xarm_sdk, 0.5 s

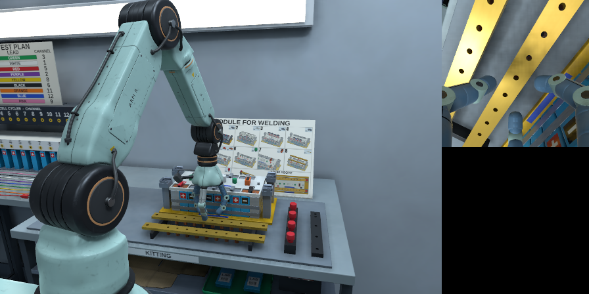R 390 -93 59, -11 0 -99, 99 -1 -11, 49, tips 0 -33 147, 29 16 147, -28 16 147. Base. Camera -453 -362 526, 93 24 -28, 25 -97 -3
arm.set_servo_cartesian([390.0, -93.4, 58.7, -173.7, 0.2, 89.7])
arm.set_gripper_position(295)
arm.move_thumb(0.0, -32.8, 146.8)
arm.move_index(28.6, 16.1, 146.5)
arm.move_middle(-28.1, 16.3, 146.8)
base.move(0.0, 0.0, 0.0)

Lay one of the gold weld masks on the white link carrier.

arm.set_servo_cartesian([391.1, -94.2, 36.6, -173.7, 0.2, 89.7])
arm.set_gripper_position(298)
arm.move_thumb(0.0, -33.5, 146.7)
arm.move_index(29.0, 16.2, 146.6)
arm.move_middle(-29.3, 16.5, 146.5)
